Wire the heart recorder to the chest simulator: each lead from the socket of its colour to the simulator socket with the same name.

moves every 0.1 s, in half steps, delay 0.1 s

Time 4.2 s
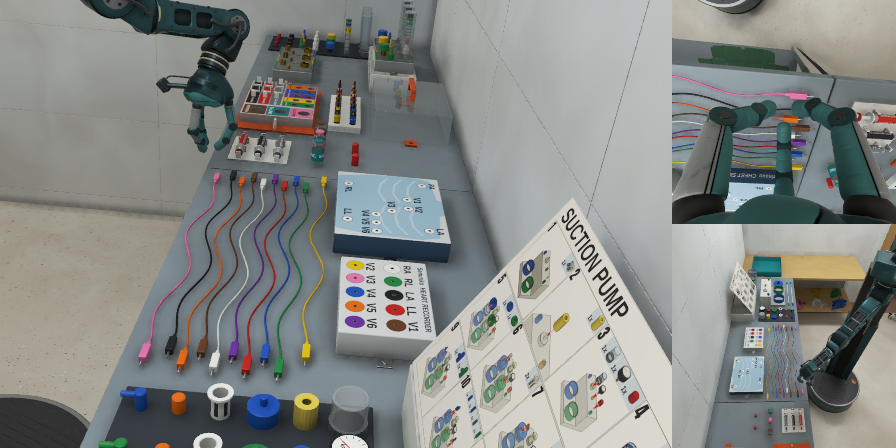C528 R446650607500600500545500589022t500481652i517510652m483510652e404571585

B503501491
B507500480
R502500500 B511500467
B515500456
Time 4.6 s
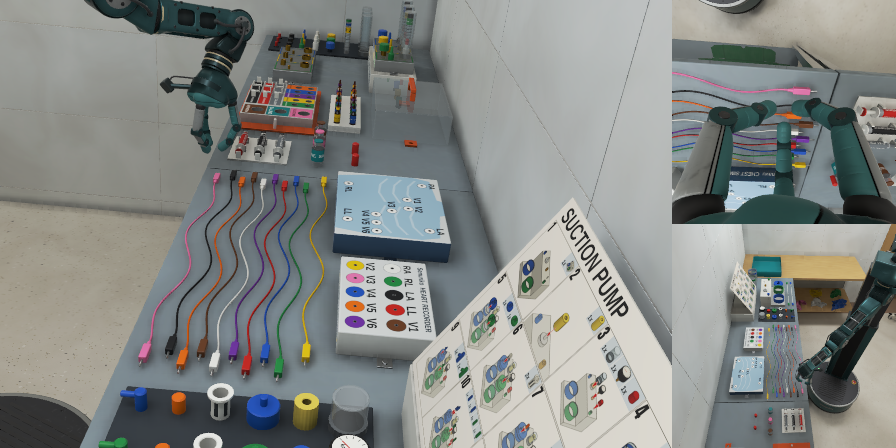C528 R449650604500600500548500588022t500481652i517510652m483510652e406571585

B519500447
R502502500 B522499438
R502500498 B524499430
B526498424
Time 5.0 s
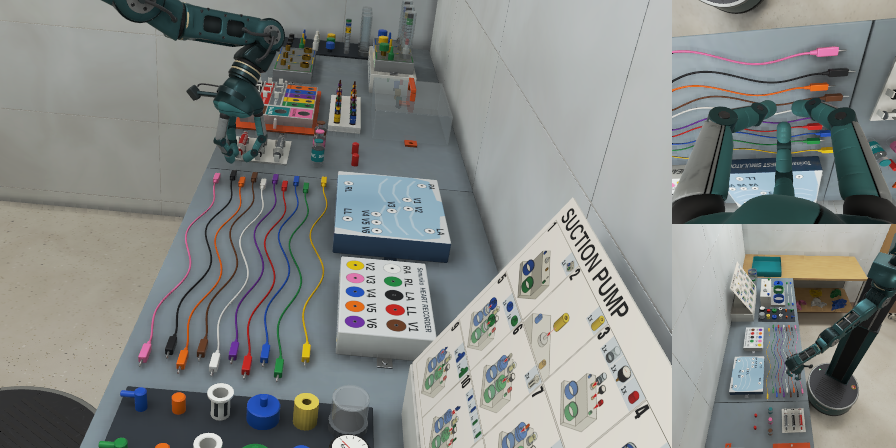C528 R465651593500600500561500579022t500481652i517510652m483510652e417571581

B527498419
B529498415
B529497414
B530497412
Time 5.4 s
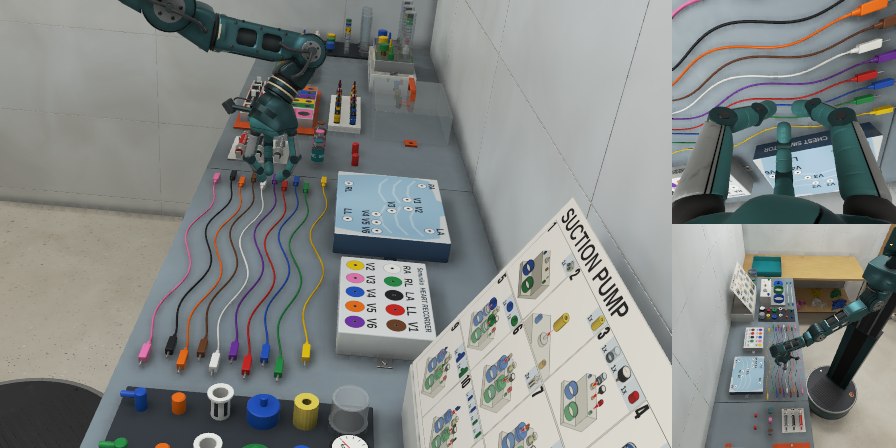C528 R483650572500600500577500564022t500481652i517510652m483510652e434571571

B529497415
R500500498 B528497421
B527497425
B525498431
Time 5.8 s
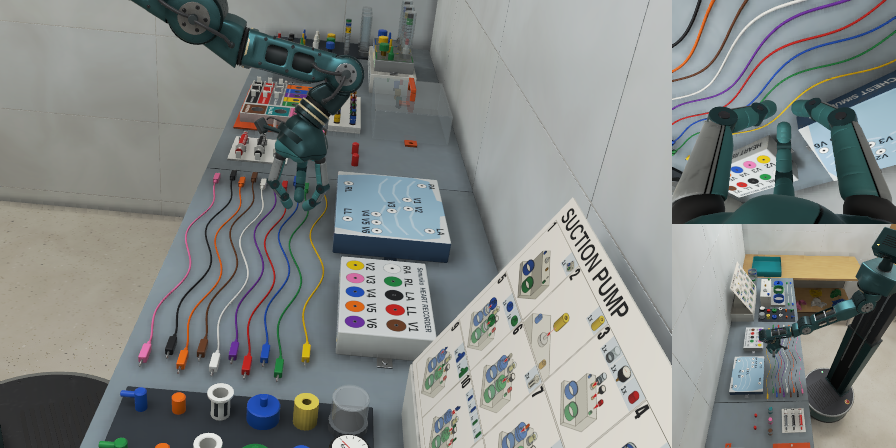C528 R497651545500600500590500543022t500481652i517510652m483510652e449571556

B522498439
B519498447
B516498457
R500498502 B512499468
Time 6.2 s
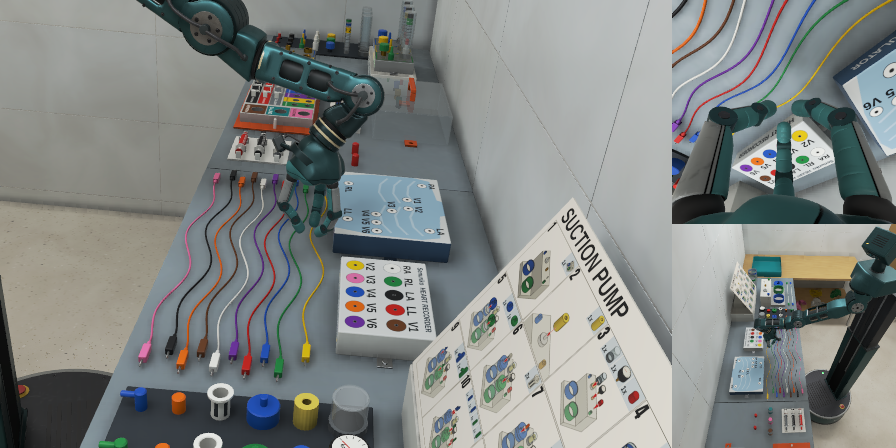C528 R502651523500600500596500527022t500481652i517510652m483510652e457571542

B508499478
B505499488
R496500503
hold
